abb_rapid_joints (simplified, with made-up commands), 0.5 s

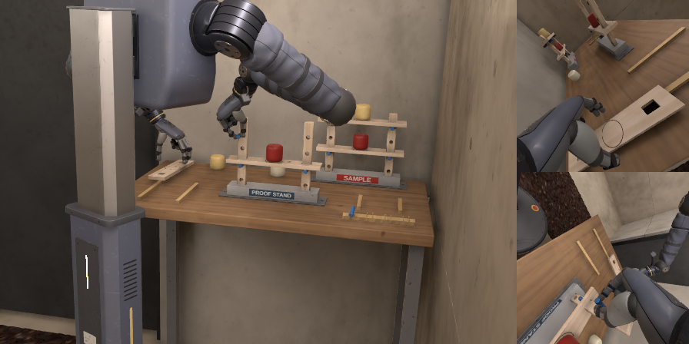R joints 54 22 -75 114 53 -71 -44, 421 51 206, 52 -1 -86, -42 87 -26, 1, tips 15 34 124, 16 57 126, 7 45 63, -10 43 56, -22 42 51. L joints 39 55 -57 58 114 -58 -88, 513 417 51, 0 0 -100, -41 91 0, 80, tips 15 1 124, 24 -94 125, 7 -94 126, -10 -40 66, -21 -39 60. Torso joints 827. Base. Camera -997 -1102 585, 77 58 -26, 61 -79 3
T_ROB_R: MoveAbsJ [53.7,22.2,-74.6,114.4,52.6,-70.7,-43.8], v10, fine, tool0;
T_ROB_R: g_MoveTo 1.4;
T_ROB_R: Set_thumb [15.2,34.4,124.1];
T_ROB_R: Set_index [15.9,56.6,125.6];
T_ROB_R: Set_middle [6.9,45.0,62.5];
T_ROB_R: Set_ring [-10.3,43.2,55.6];
T_ROB_R: Set_little [-22.0,42.2,50.5];
T_ROB_L: MoveAbsJ [38.8,55.4,-57.1,57.7,113.8,-58.2,-87.9], v10, fine, tool0;
T_ROB_L: g_MoveTo 80.1;
T_ROB_L: Set_thumb [14.7,0.7,124.4];
T_ROB_L: Set_index [23.9,-94.4,125.4];
T_ROB_L: Set_middle [6.7,-94.4,125.6];
T_ROB_L: Set_ring [-9.7,-39.8,66.3];
T_ROB_L: Set_little [-21.4,-38.7,59.6];
Set_torso [827.5];
Set_base [0.0,0.0,0.0];

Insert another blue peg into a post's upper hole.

T_ROB_R: MoveAbsJ [54.1,21.7,-74.4,113.2,53.1,-70.5,-44.4], v20, fine, tool0;
T_ROB_R: g_MoveTo 0.3;
T_ROB_R: Set_thumb [15.9,42.6,121.9];
T_ROB_R: Set_index [17.0,48.7,122.3];
T_ROB_R: Set_ring [-10.6,43.5,55.5];
T_ROB_R: Set_little [-21.6,42.2,50.4];
T_ROB_L: MoveAbsJ [38.8,55.5,-57.1,57.8,113.8,-58.1,-87.9], v10, fine, tool0;
T_ROB_L: g_MoveTo 80.0;
T_ROB_L: Set_thumb [14.8,0.6,124.4];
T_ROB_L: Set_index [23.9,-94.5,125.4];
T_ROB_L: Set_middle [6.6,-94.5,125.6];
T_ROB_L: Set_ring [-9.8,-39.7,66.3];
T_ROB_L: Set_little [-21.2,-38.6,59.7];
